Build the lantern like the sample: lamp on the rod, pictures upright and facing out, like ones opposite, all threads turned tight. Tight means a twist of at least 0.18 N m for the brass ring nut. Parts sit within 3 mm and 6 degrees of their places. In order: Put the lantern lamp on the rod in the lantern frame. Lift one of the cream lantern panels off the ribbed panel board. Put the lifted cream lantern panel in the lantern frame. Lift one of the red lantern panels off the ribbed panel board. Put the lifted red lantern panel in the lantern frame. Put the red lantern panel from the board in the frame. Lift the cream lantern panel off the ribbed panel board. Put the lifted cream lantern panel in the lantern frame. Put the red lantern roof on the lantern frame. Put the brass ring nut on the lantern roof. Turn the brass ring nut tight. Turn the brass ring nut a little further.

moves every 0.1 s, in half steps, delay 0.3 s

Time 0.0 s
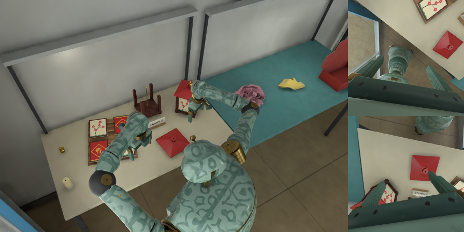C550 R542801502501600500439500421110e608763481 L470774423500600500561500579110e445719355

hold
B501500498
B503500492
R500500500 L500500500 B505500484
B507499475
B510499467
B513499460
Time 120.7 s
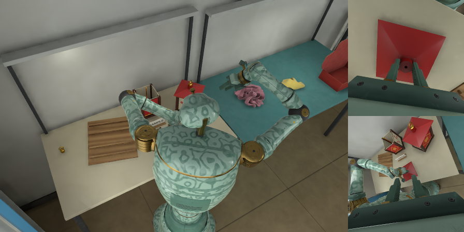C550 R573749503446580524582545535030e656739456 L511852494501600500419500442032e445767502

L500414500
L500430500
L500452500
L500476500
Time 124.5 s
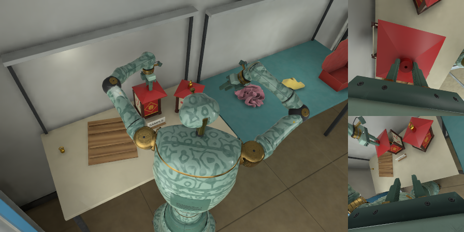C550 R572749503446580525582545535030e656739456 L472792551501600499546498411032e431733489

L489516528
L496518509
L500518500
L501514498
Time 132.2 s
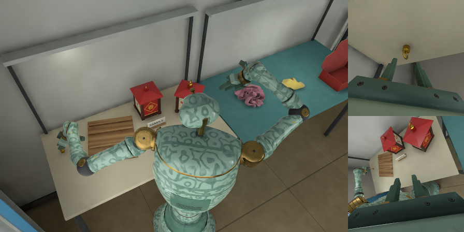C550 R572749503446580525582545535030e656739456 L343843477451587509481500402046e406787408

L487550501e500516526
L485556500500496500500e503518523
L485550500e502512520
L487540501
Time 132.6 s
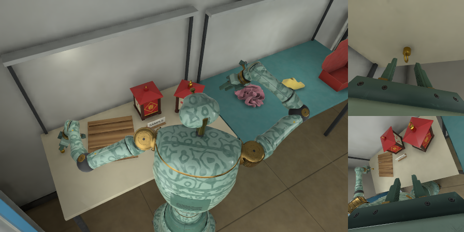C550 R573749503446580524582545535030e656739456 L341850478450587502496500400046e405788415

L489530500
L494522500
L496514498
L498506499
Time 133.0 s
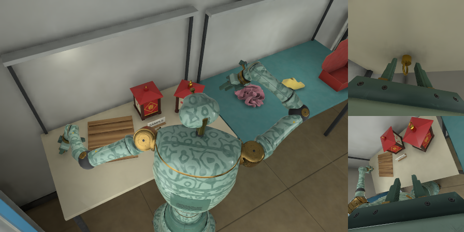C550 R572749503446580525582545535030e656739456 L338859478450587501497500400046e405790419

hold
hold
L500498500500500500460
L501500498500500500460
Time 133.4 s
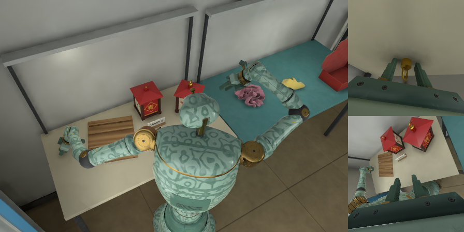C550 R572749503446580525582545535030e656739456 L338861478450587502497500400046e405791421

L501500498500500500469
hold
L500498500
L500492500
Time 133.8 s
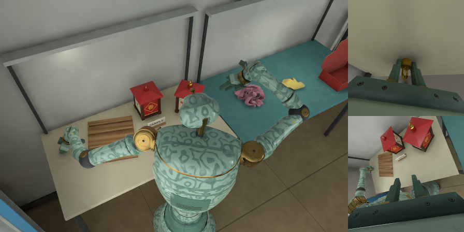C550 R572749503446580524582545535030e656739456 L338861478450587502497500400025e405791421

L500482500
L500464500
L500444500e499486482
L500426500e498482480
L501422498e497482481
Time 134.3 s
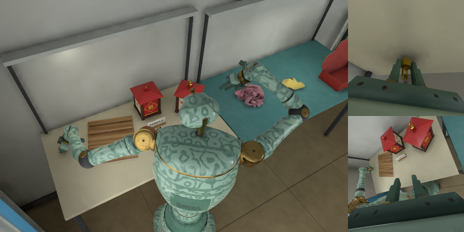C550 R572749503446580524582545535030e656739456 L338859478450587502497500400025e405790420

L498436499
L498456499
L499478502
L500492500
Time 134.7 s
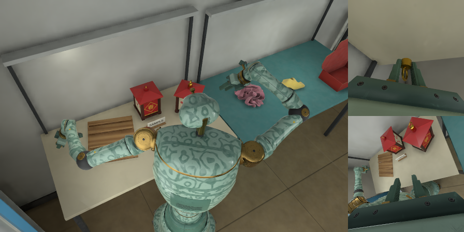C550 R572749503446580524582545535030e656739456 L338843478450587502496500400025e404786416

hold
hold
L514492493502502501500
L531484487
L557474487504504502500e517510453
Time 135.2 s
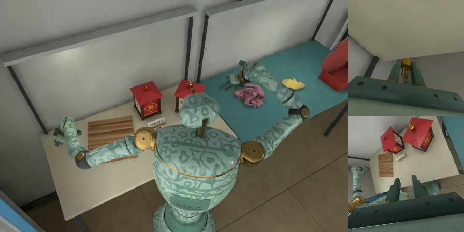C550 R572749503446580524582545535030e656739456 L338840478450587502497500400025e403785416

L580464494504506502500e521512448
L597460512506510502500e518506456
L606458531507512503500e510498472
L607460549508514501500e500494496
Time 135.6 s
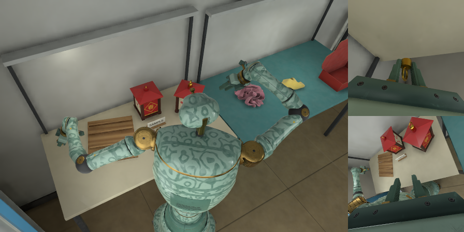C550 R572749503446580524582545535030e656739456 L346836476449586505494502400025e407787406

L605462561506516500500e489488515
L603464571506516500500e481482531
L601466574506516500500e475476550
L602466577504516500500e470470561
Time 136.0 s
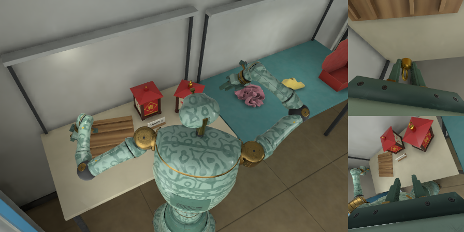C550 R573749503446580524582545535030e656739456 L369827483448584514485507401025e407786404

L602466579503516499500e469462580
L599468580503516499500e471450592
L596468583501516498500e474434604
L597468584501516498500e483422614
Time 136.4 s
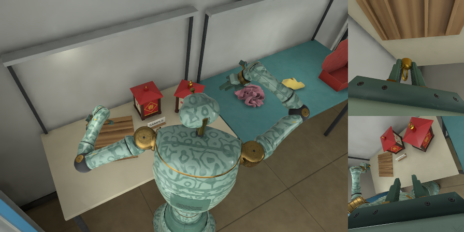C550 R572749503446580524582545535030e656739456 L387821496450583522475510404025e403781412

L597470584501518498500e500428621
L597470584498518499500
L595468585498516499500
L594470587496516498500
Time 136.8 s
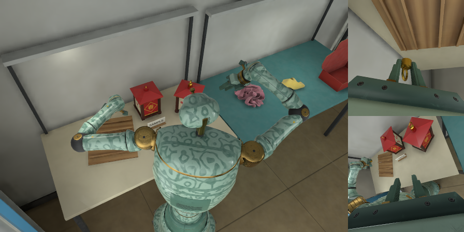C550 R572749503446580525582545535030e656739456 L408815512453583528464511407025e398768434

L591472588496516500500
L590472587496514500500e563440608
L591470590494514500500
L588470591494514500500
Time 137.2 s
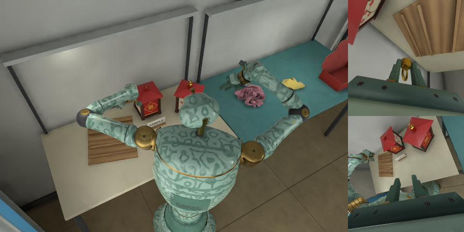C550 R572749503446580525582545535030e656739456 L431808532457584532452508412025e406751466

L589472589493516501500
L583474582496514500500
L575476574496512500500
L555480555497510501500
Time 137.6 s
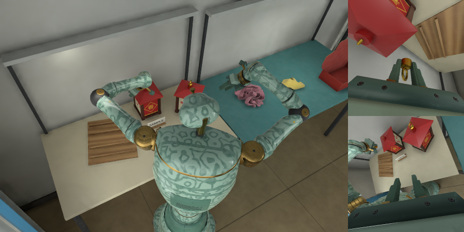C550 R573749503446580525582545535030e656739456 L448803548459586531445504417025e419743482

L535486536500508500500
L515492517
L502496505
L500496500500500500500
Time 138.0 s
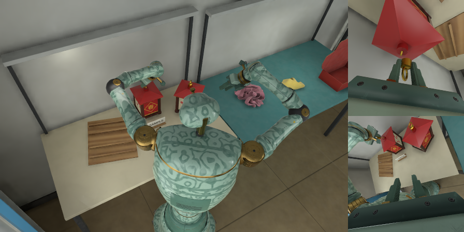C550 R573749503446580525582545535030e656739456 L464799563461587531438500422025e435740495

L500498500
hold
hold
L496504498
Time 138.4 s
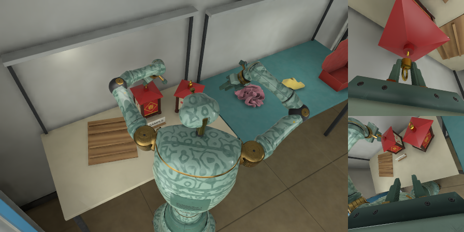C550 R572749503446580524582545535030e656739456 L466798566462587532437500423025e437740496

L496508498
L497514497498500499500
L497516497
L498516499499500497500
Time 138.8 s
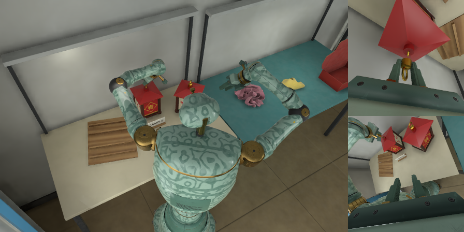C550 R573749503446580524582545535030e656739456 L465799566462587531437500423025e437741496

L498514499
L500512500500500500500
L501510498
L501508498
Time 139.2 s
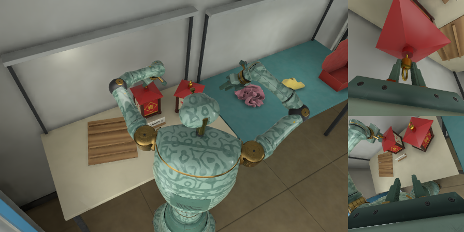C550 R573749503446580524582545535030e656739456 L465802566463588530437500423025e437743496

L501506498
hold
hold
hold
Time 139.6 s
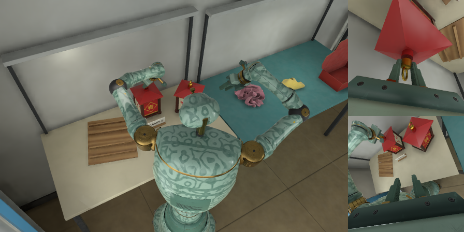C550 R573749503446580524582545535030e656739456 L465804566462587531437500423025e437743496

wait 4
L501498498500500500519
hold
hold
L499498497
hold
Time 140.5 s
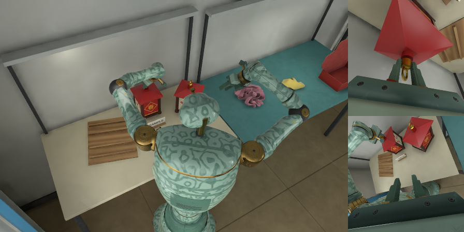C550 R572749503446580524582545535030e656739456 L465805566462587530437500423034e437744497

hold
hold
L501494498
L503484497
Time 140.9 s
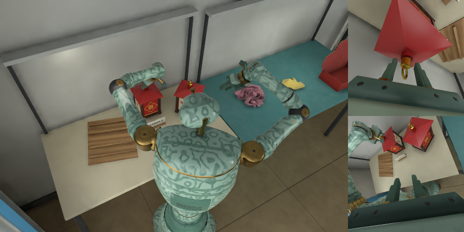C550 R573749503446580524582545535030e656739456 L465805565462587530437500423044e437744496

L506470496
L507458494
L508448492499496497500e505468493
L508444492497492492500
L504454495494482484500
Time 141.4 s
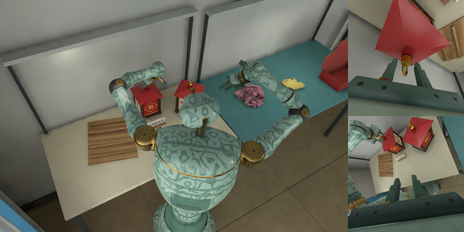C550 R572749503446580524582545535030e656739456 L466801565462587531437500423044e437741496

L502470496489472474500
L498486499484464465500
L497494501482458460500
L497498501484460461500
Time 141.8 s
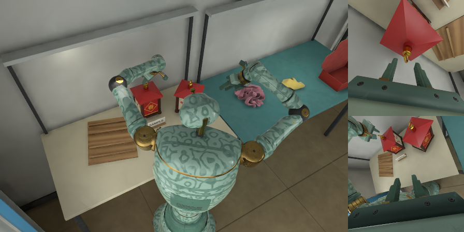C550 R573749503446580525582545535030e656739456 L467790564467591524444502417044e438736495

L497498501486462466500
L497500501489472474500
L500500500494484484500
L498498499497492492500
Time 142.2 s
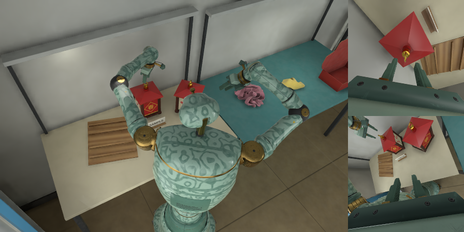C550 R573749503446580524582545535030e656739456 L467789564490599505471502404044e440737496

hold
hold
L501500498
hold
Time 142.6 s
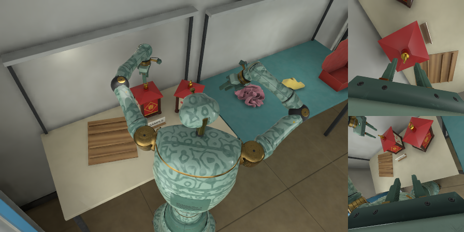C550 R572749503446580524582545535030e656739456 L466789564500600500482500402044e440738497

L500506500500498500500
L499516502500496500500
L499526502500496500500
L499534502500496500500
L500536500500496500500
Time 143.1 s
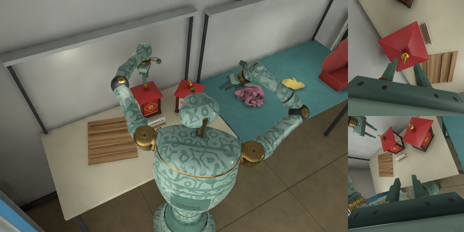C550 R573749503446580524582545535030e656739456 L466790564500600500483500401044e440739497

L500530500
L501522498
L501514498500500500460
L500508500500500500460
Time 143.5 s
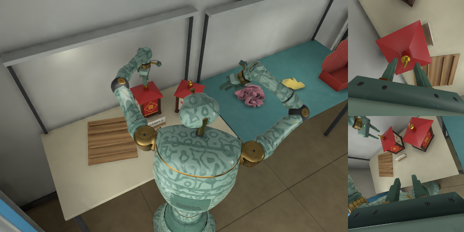C550 R572749503446580524582545535030e656739456 L466797565500600500486500401044e439742498

L498502499500500500465
hold
L499500497500508500500
L499500497500544500500e496504498
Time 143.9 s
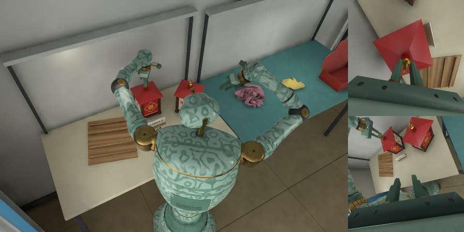C550 R573749503446580524582545535030e656739456 L466800565500600500486500401005e439743498

L501502498500586500500
L500504500500606500500
L500506500498610499500e496518498
L500506500498610499500
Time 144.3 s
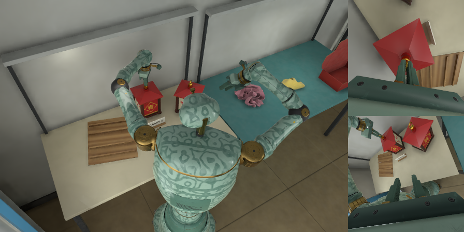C550 R573749503446580524582545535030e656739456 L466800565500600500465500406005e439745498

L500506500498610499500
L502508501498610499500
L502508501498610499500e499520502
L502508501498610499500e502516505
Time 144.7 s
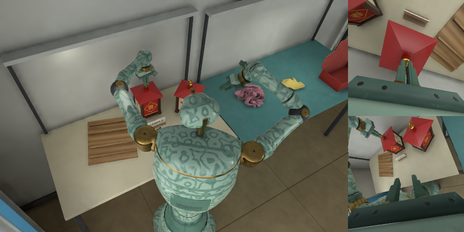C550 R573749503446580525582545535030e656739456 L466800565500600500408500461005e438748498

L502508501498612499500e502518505
L502508501498612499500e501518503
L503508499498604499500
L504508500497566501500
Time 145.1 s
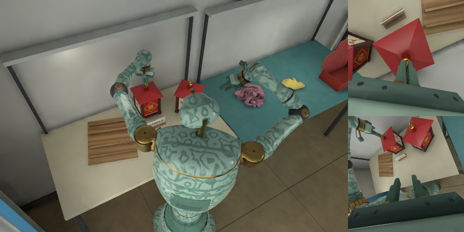C550 R572749503446580525582545535030e656739456 L466800565500600501408500540005e437752498

L504508500497526501500
hold
hold
L504508500500500500537
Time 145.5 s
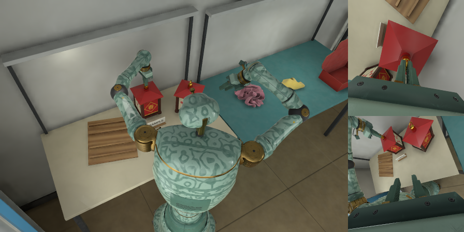C550 R572749503446580524582545535030e656739456 L466800565500600501445500584005e437754498

hold
hold
hold
L499498497500490500500
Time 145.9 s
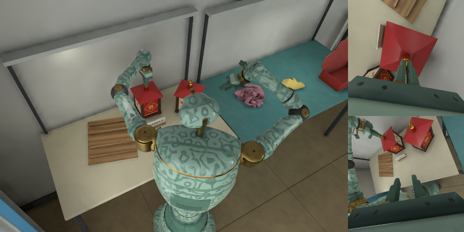C550 R572749503446580525582545535030e656739456 L466800565501600501447500585007e437754498

L499496497500450500500
L501494498500406500500
L500494500500384500500
L500494500500378500500
